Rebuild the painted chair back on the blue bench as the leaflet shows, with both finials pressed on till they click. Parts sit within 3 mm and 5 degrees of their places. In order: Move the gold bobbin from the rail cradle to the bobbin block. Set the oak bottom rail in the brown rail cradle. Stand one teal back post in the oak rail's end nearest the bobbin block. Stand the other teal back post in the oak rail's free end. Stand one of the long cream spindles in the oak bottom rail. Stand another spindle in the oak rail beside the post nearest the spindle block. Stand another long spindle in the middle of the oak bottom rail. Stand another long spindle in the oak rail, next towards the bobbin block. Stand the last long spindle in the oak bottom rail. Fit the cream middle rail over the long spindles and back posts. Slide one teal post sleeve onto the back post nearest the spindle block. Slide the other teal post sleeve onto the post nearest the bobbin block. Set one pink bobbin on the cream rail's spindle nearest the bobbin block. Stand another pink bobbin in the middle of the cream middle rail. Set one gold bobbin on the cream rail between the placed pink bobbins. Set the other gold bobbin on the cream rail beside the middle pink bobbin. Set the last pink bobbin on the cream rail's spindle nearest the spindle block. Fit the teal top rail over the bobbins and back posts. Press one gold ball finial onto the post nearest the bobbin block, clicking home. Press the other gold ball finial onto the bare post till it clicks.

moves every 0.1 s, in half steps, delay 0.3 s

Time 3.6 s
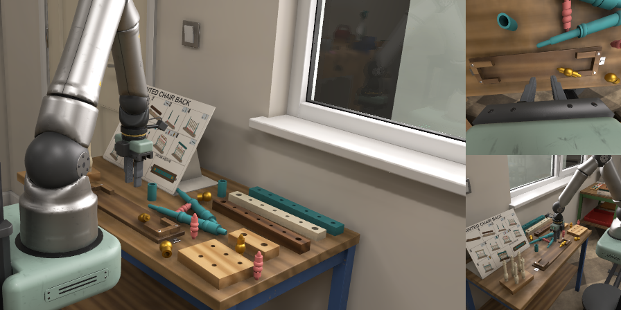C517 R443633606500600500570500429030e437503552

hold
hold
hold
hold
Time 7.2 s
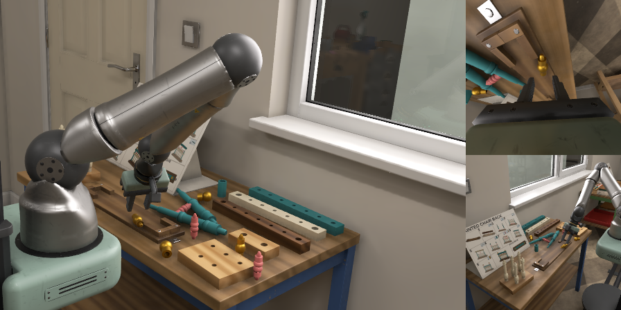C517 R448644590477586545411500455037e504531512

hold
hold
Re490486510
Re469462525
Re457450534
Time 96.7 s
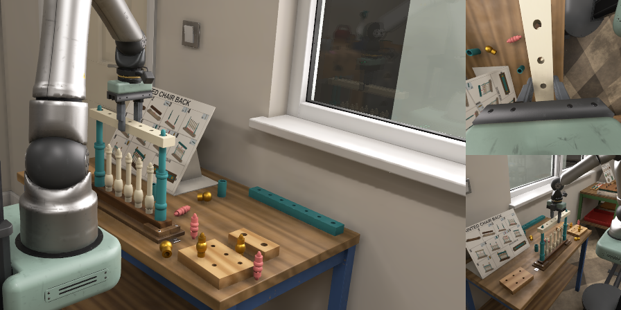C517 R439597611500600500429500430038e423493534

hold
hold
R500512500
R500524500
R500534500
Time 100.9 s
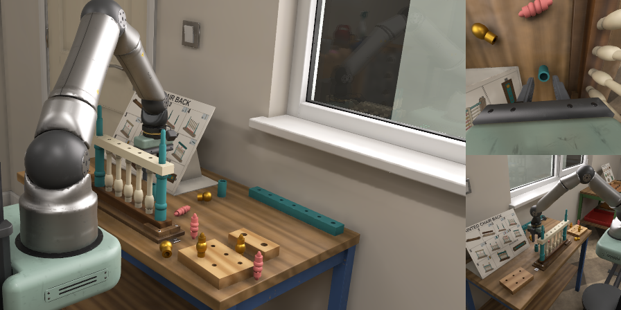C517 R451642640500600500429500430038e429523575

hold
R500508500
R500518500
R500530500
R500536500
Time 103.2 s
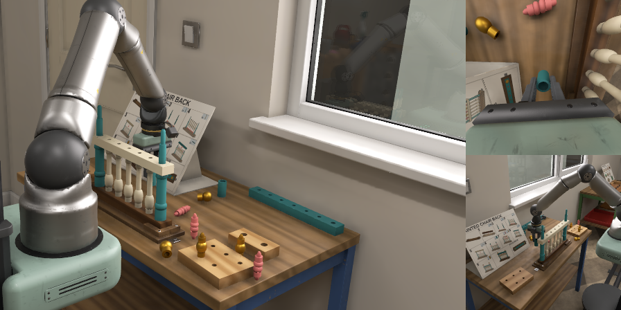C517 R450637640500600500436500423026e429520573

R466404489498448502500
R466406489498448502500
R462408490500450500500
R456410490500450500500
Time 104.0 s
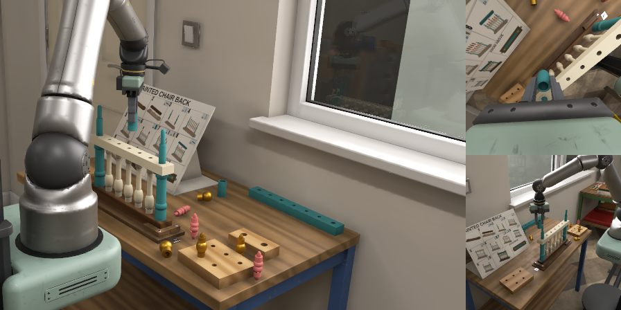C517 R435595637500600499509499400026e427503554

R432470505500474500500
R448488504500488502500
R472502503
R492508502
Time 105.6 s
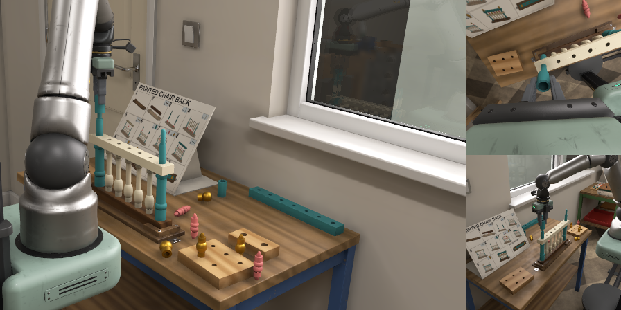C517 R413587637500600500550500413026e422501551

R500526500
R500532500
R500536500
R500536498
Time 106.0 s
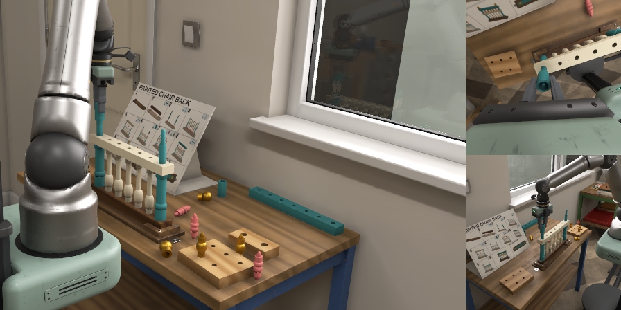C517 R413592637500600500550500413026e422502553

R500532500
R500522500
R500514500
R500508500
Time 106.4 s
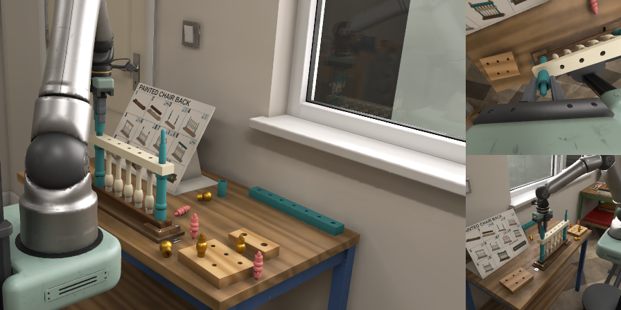C517 R413600637500600500550500413026e422504555

hold
hold
R500502500500500500510
R500502500500500500509
hold
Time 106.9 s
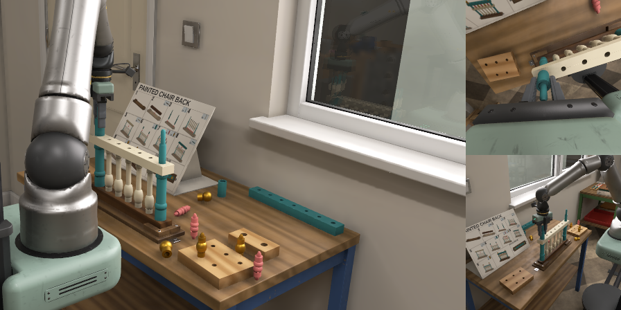C517 R413603637500600500549500413026e422505556

hold
R500494500
R500486500
R500470500
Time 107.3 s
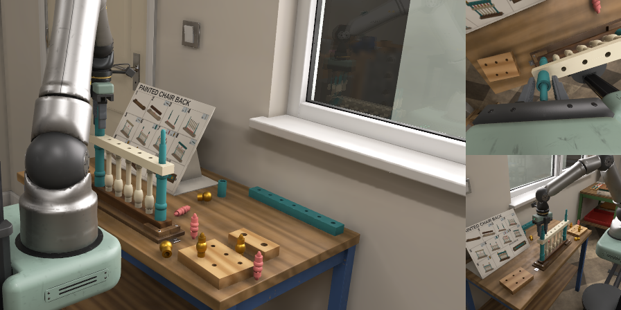C517 R413603637500600500550500413035e422505556

R500450500
R500436500
R500434500
R514450507
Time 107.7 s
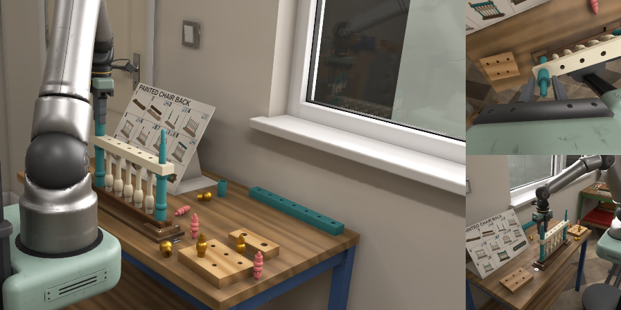C517 R413598637500600500550500413035e422504555

R535478519
R561504528500498502503
R583520533502496502500
R597530530504494502500
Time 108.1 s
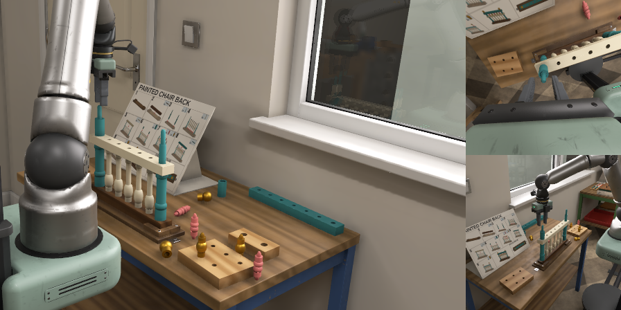C517 R415586638500600500549500413035e422502551

R597540524506492502500
R597544516506490502500
R596546510506490502500
R594550506506490502500
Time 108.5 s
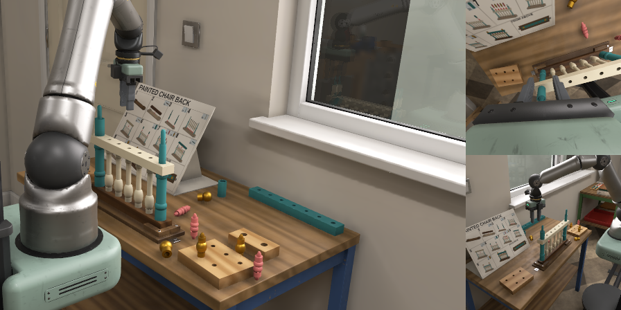C517 R434591645498600502553503415038e429505557

R594554502504490502500
R594556498502490500500
R592556496502490498500
R590556496500490498500
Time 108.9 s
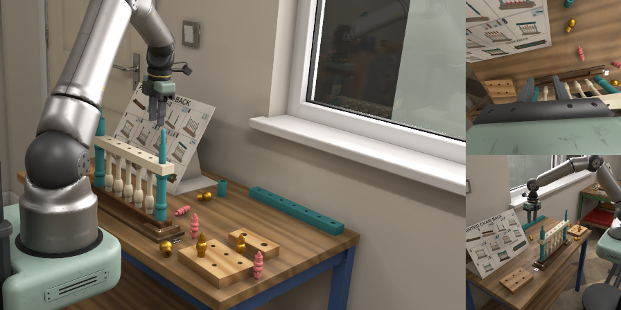C517 R455602647496600506559507420038e439509560

R592558498498490496500
R590560504496490496500
R588560509494490496500
R585564519494494496500
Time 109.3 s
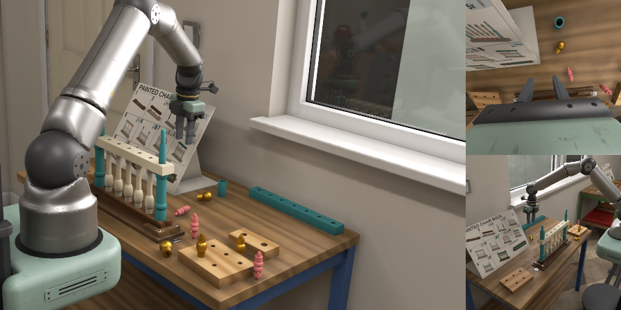C517 R475614646496600505565507424038e450516564

R579566529496496496500
R565566537
R546564542498500498500
R527552533
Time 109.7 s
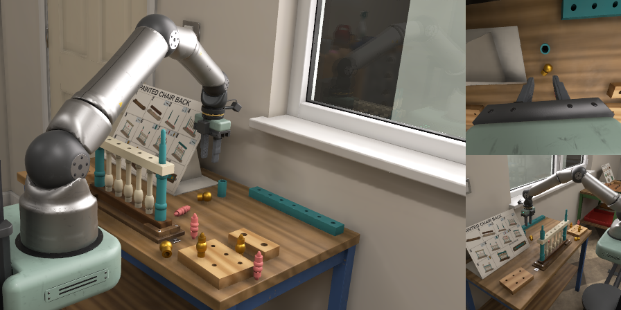C517 R495628649499600501570502428038e460530572

R509536516
R502516504
hold
hold
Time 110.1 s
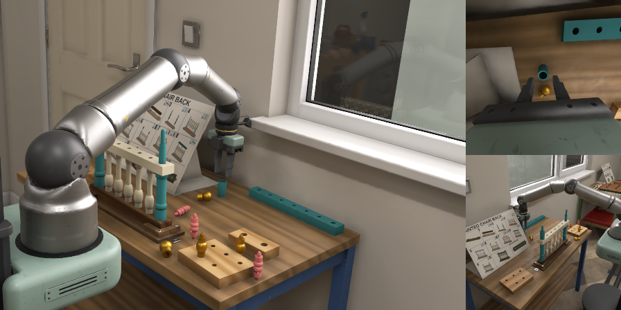C517 R504641656500600499570500429038e466549580

hold
hold
R498510500
R498520500
R500532500
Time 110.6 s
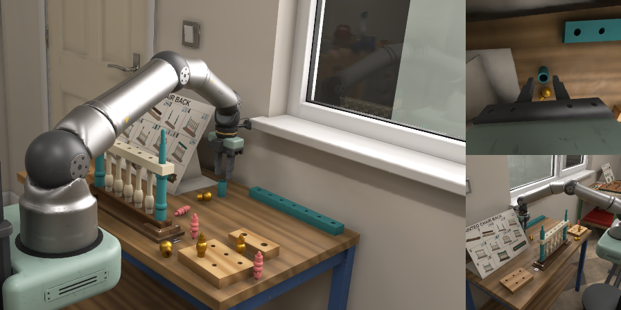C517 R504642656500600500570500429038e466551580

R500536500
R500532500
R500522500
R500512500
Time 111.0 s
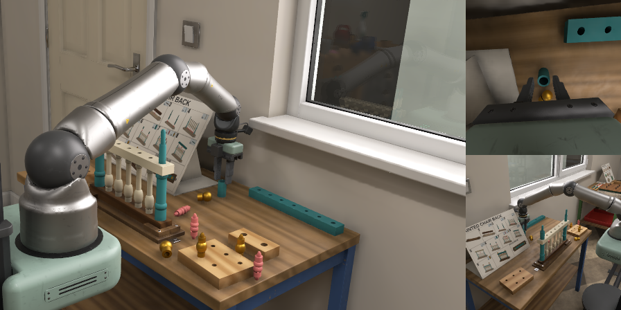C517 R503647656500600500570500429038e466553581

R500504500
hold
R500500500500500500462
hold
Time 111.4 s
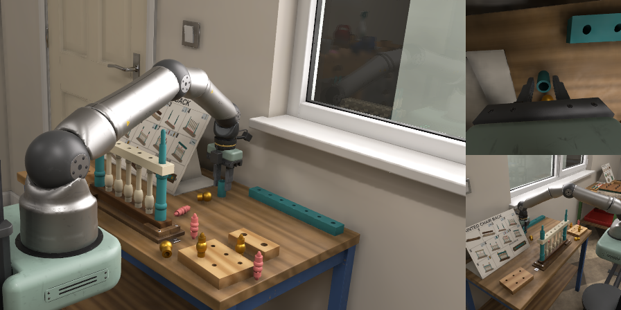C517 R503651656500600500570500429038e467556582

hold
hold
R500496500
R500492500
R500480498
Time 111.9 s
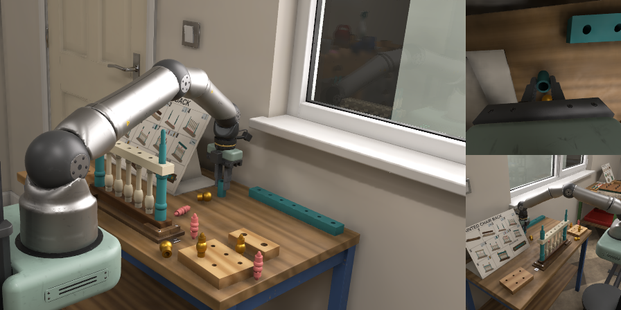C517 R503651656500600500570500429026e467556582

R498468496
R495454482
R488440461
R480432443502500500500
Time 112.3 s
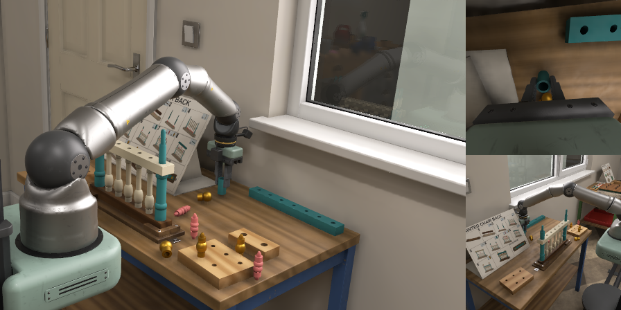C517 R503648656500600500570500429026e467554582

R473430433502502502500
R469430431502502502500
R465430433502502502500
R462430436
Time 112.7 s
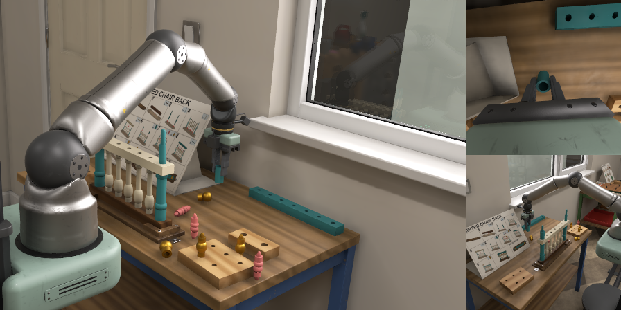C517 R500635646500600501570501429026e464538575

R460428438500504500500
R460426440500506500500
R458424442500510502500
R458426444498512502500
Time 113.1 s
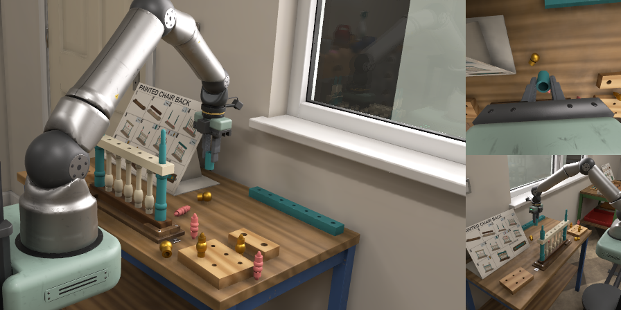C517 R492620632499600503569503428026e459517562

R458426444498512502500
R458426442498512500500
R458428438496512500500
R457432434496512500500
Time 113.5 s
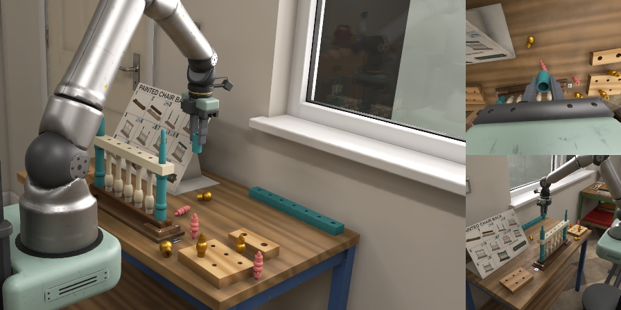C517 R483603619499600504563503422026e449503547

R459436430496512500500
R461442426496512500500
R461450422496510500500
R467464427498508502500
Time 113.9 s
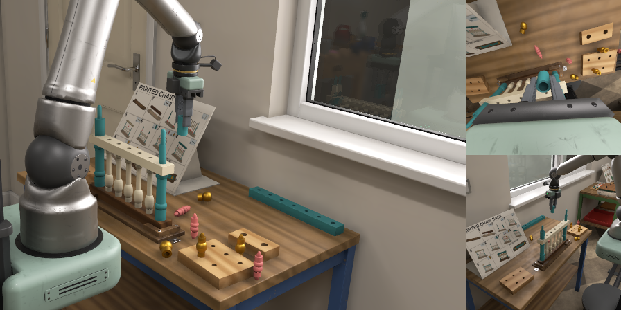C517 R473588605500600502556502417026e439493531

R476482441
R485496463498502500500
R493504484
R498506496
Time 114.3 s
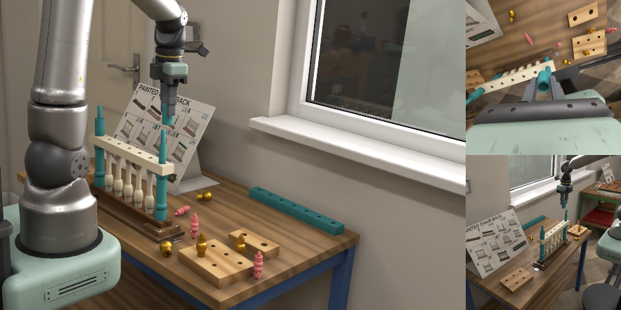C517 R465578589500600501550501413026e430488513

R502506500
hold
R500500500
hold
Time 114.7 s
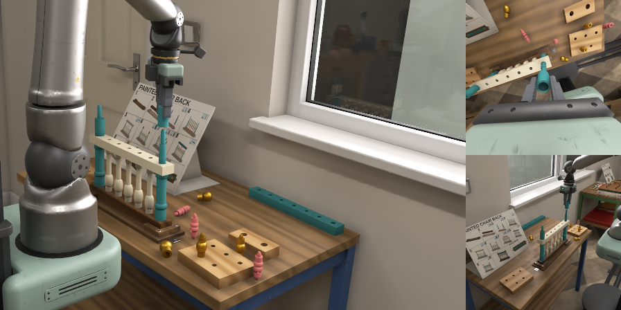C517 R464579585500600500549500413026e428487509

R500506500
R502520502
R502530502
R500536500502500498500
R500536500
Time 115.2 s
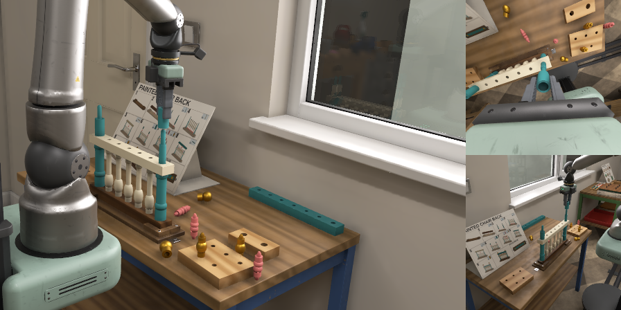C517 R464580585500600500549500413026e428487509

R500532500500500500500
R500526500
R500522500
R500524500
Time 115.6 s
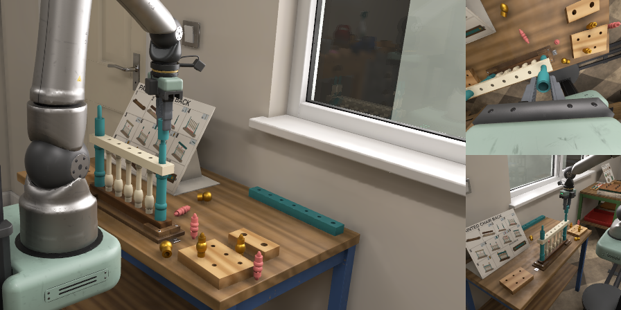C517 R464588586501600501549500413026e429488512

R500530500
R500534500
R500536500
R500534500
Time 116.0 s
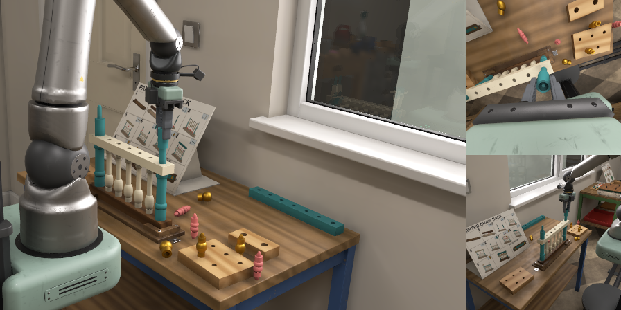C517 R464593586501600500549500413026e431488515

R500526500
R500518500
R500510500
R500504500
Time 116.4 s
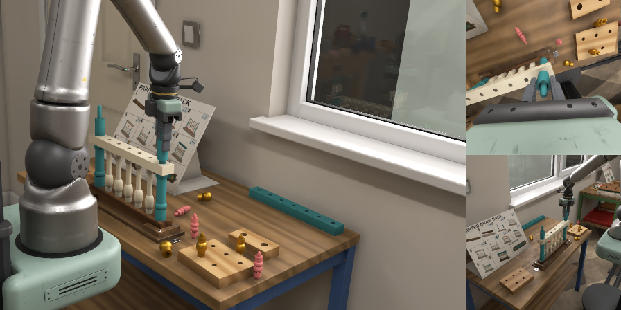C517 R464601586501600500549500413026e433489518

hold
hold
R500500500500500500510
R500500500500500500509
hold
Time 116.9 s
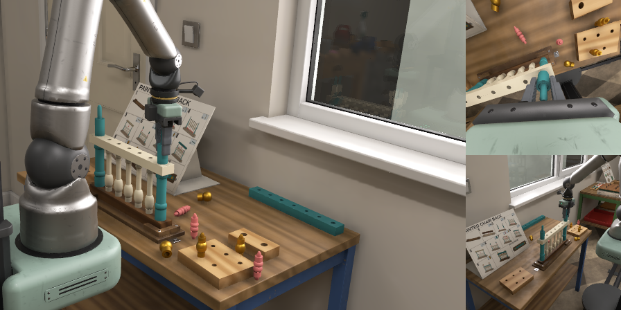C517 R464603586501600500549500413026e433489520

hold
R500496500
R500488500
R500470500
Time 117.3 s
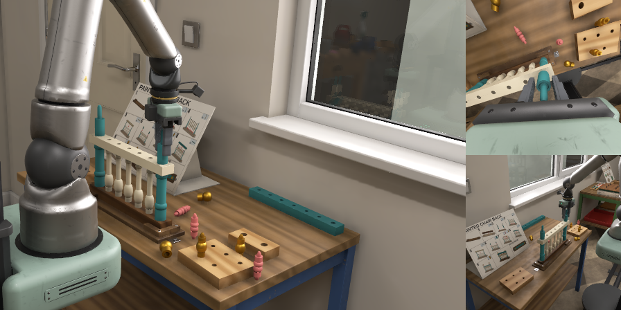C517 R464603586501600500549500413035e433489520

R500450500
R500438500
R500434500
R510450504
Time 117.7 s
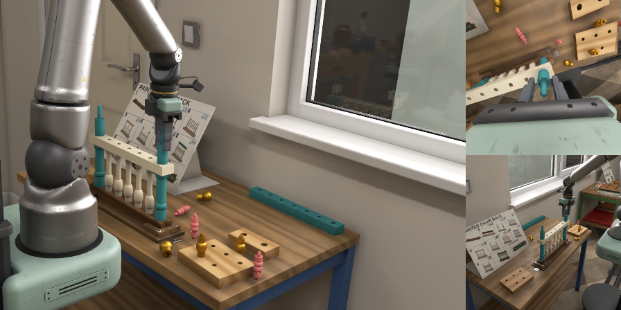C517 R464598586501600500549500413035e432489518

R528478513
R547514520504502502500
R563550521508502506500
R568572511508502506500
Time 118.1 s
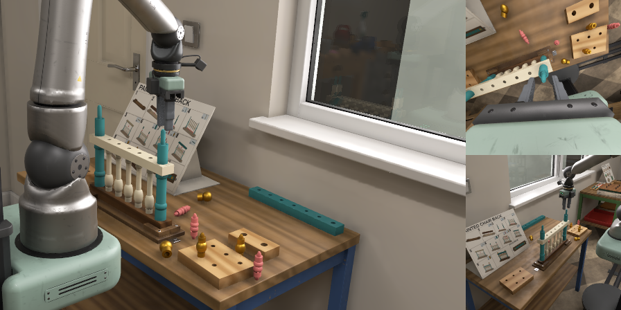C517 R466586586501600501549500413035e430488512

R562584498508504504500
R551588484506502502494
R541592476500500500500
R529598469494498498500
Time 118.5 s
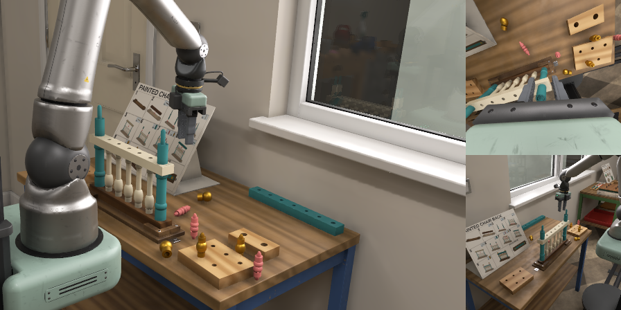C517 R479598589497600505548506412035e437490522

R515600467492496494500
R505594470492496494500
R495584478494498496500
R495564486
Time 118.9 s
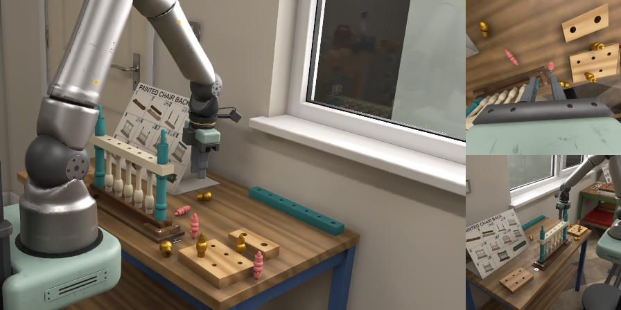C517 R487619584497600504548505412029e447495531

R496538494
R500518498
R500506500
hold
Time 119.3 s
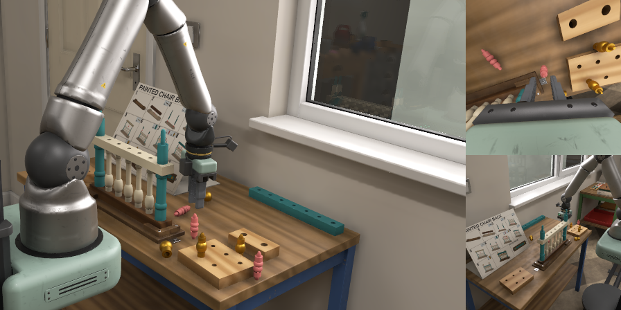C517 R487635579499600500549501413029e453501541

hold
hold
R500508500
R500518500
R500530500
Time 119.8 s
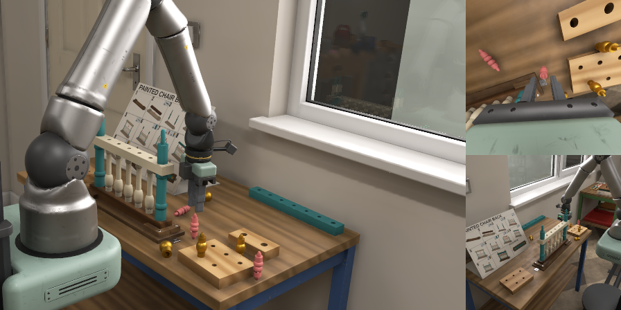C517 R487637579500600500549501413029e455502542

R500536500
R500532500
R500522500
R500512500
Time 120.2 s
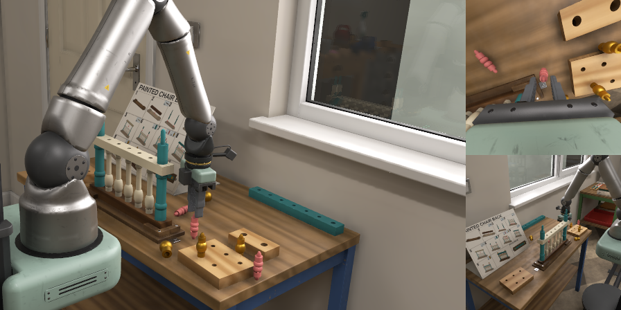C517 R487641579499600500549501413029e456504544

hold
hold
R500498500500500500471
hold
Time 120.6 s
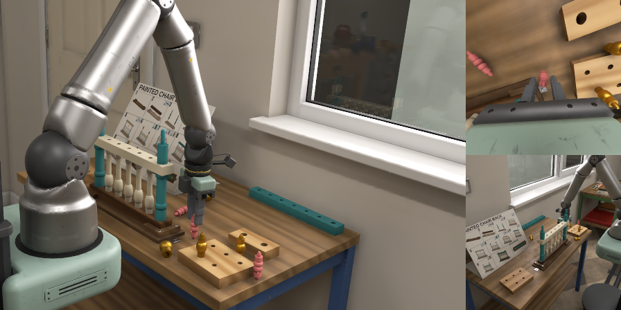C517 R487646579499600500549501413029e459507547

hold
hold
hold
R500494500
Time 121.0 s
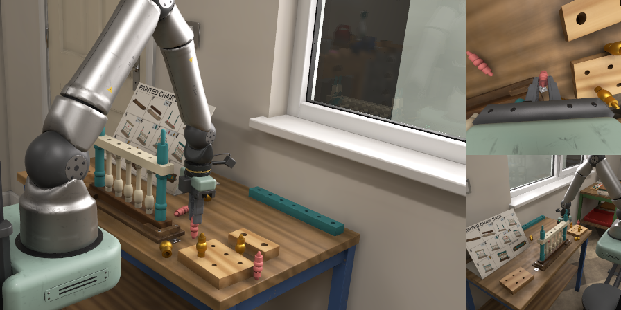C517 R487646579499600500549501413017e459507547

R500486502
R500470502
R500452508
R497430522506498506500
R494414538512494510500
R490404550513494515500
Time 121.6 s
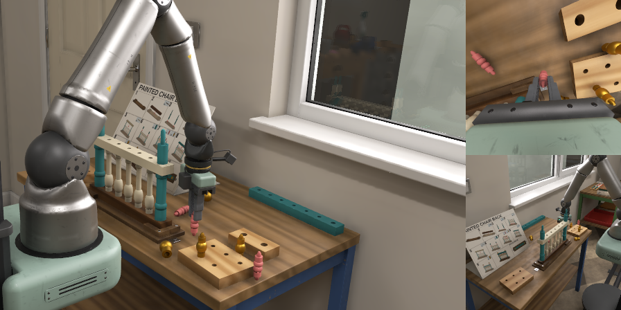C517 R487642580499600500549501413017e457505545

R478404555513494517500
R468408553510496512500
R460410548506498504500
R448414540498500496500
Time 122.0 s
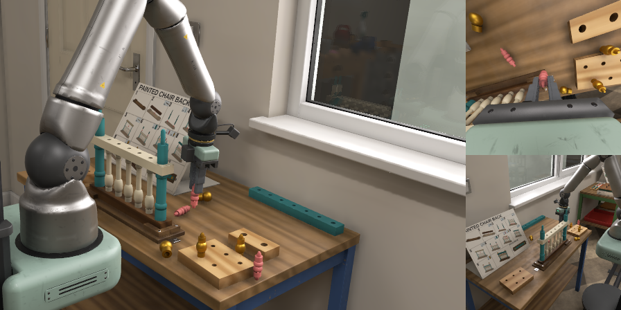C517 R485624587493599507552510415017e453498535

R437422528490504490500
R424436509486506487500
R416454489485506485500
R425478477488506490500
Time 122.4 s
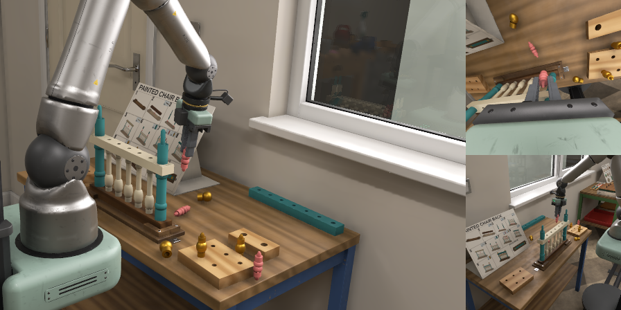C517 R477604598489599511553515416017e444493529

R443498474494504494500
R469508481
R488510494
R498508500
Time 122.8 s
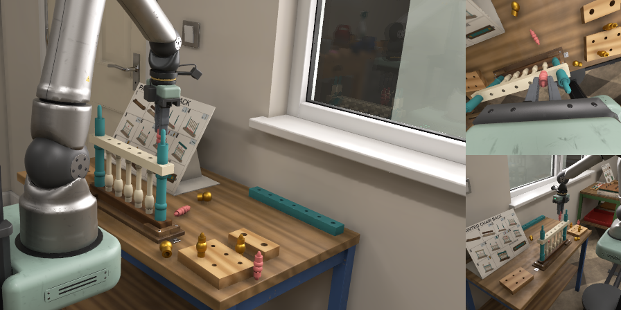C517 R460594597499600501550502413017e433490522

R500504500
hold
hold
R502502500
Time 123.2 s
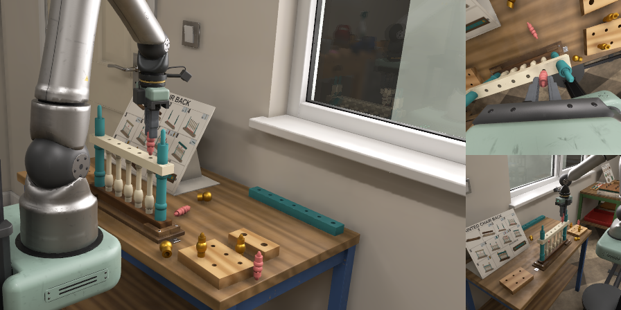C517 R455595594500600500549500413017e432489520

R502506502
R502510502
R500512500
R500510500
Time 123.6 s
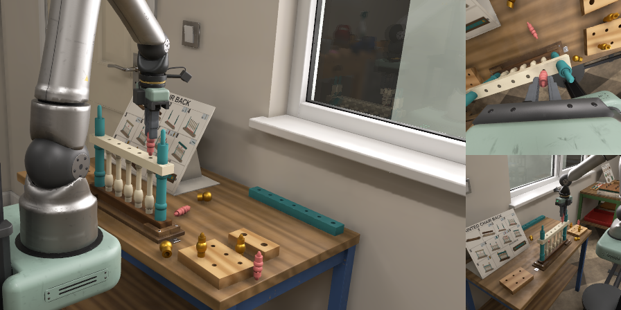C517 R455596594500600500549500413017e432489521

R500510500
R500510500
R500510500
R500508500
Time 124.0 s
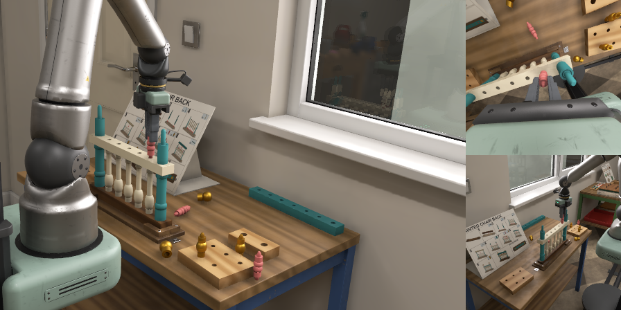C517 R456598594500600500549500413017e433490522

hold
hold
R500502500500500500510
R500502500500500500509
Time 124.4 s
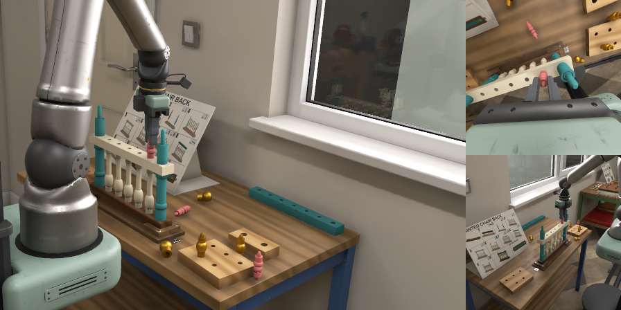C517 R456600594500600500549500413017e433490523

hold
hold
R500494500
R500484500
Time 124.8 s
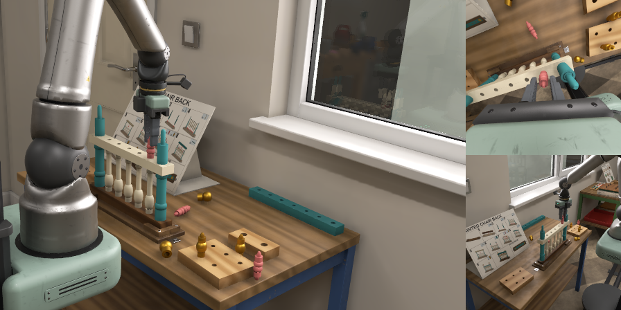C517 R456600594500600500549500413026e433490523

R500472500
R502460500
R514468511498496502500
R535496527496492504500
R550534540494486506507
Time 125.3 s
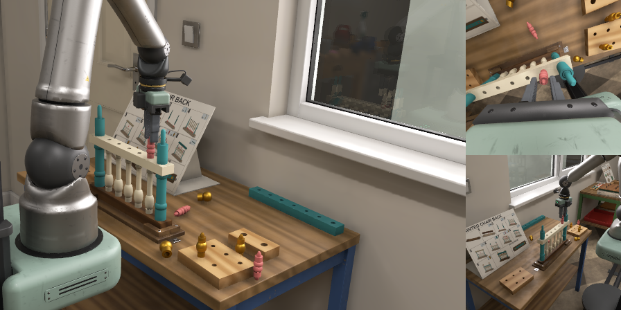C517 R456597594500600500549500413026e432490521

R554562544492480508500
R548580544490476510500
R540590540488474510500
R533596535486472511500
